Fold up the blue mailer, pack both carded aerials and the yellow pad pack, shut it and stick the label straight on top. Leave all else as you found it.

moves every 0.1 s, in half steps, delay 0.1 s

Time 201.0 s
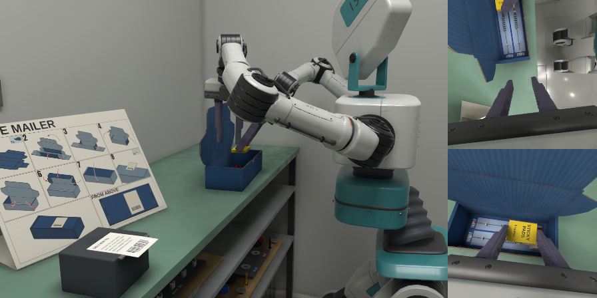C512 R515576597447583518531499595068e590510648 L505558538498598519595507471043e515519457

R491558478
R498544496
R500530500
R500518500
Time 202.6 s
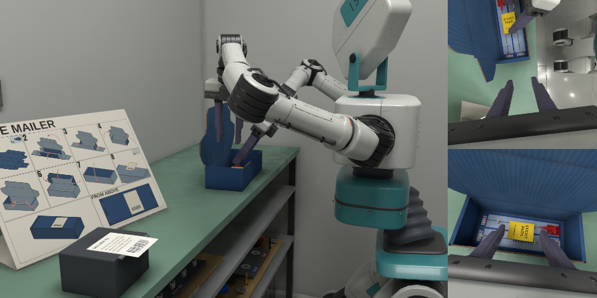C512 R514579589446583517529500596082e586509644 L505557538498598519595507471043e515520456

R547432565505480488500e584498556
R549444580510462480500
R542456582517444470500
R530464582521436465500
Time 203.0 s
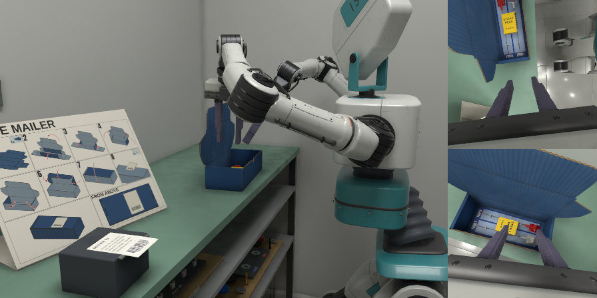C512 R522566601451587512513494599054e600510653 L505558538498598519595507471043e515520456

R522470583523432464500
R516470577523432464500
R508466568523432464500
R498462555523432464500
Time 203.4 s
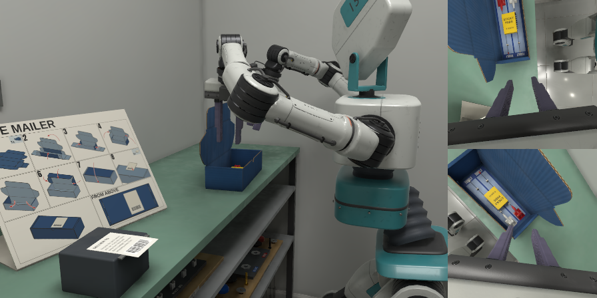C512 R528557621474596506454482587044e604513657 L505557538498598519595507471043e515520456

R491462546523432464500e449466458 L496498499501500499500
R475470536523432464500e446446437 L459486506519502491500
R454480529521434465500e439442419 L417472513538502483500
R426502524519450474500e423472418 L397488520535502483500
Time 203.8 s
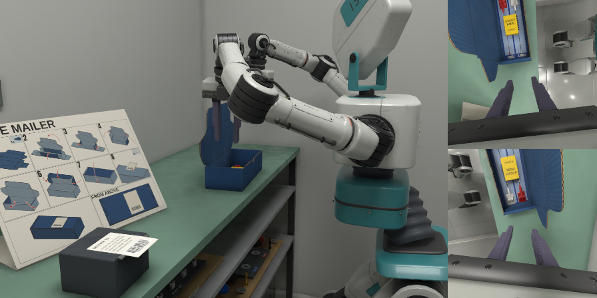C512 R526551629494599512417489555044e596507649 L501556539501597524595506470043e515521455

R409520525514468485500e414506429 L403512528521502489500
R436522520507484493500 L440516524508500497500
L479508511
hold
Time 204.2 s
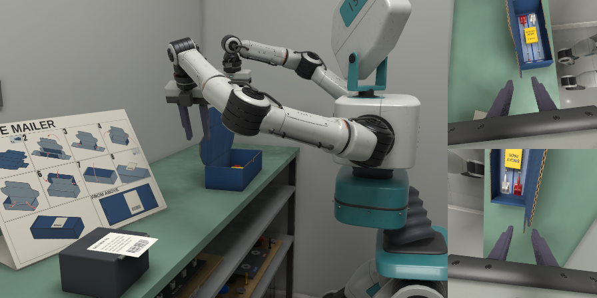C512 R511553634505598519405499530044e579505634 L482556544511591541595502470043e512527459

hold
hold
R497502500
R501510501500504500500 L500512506
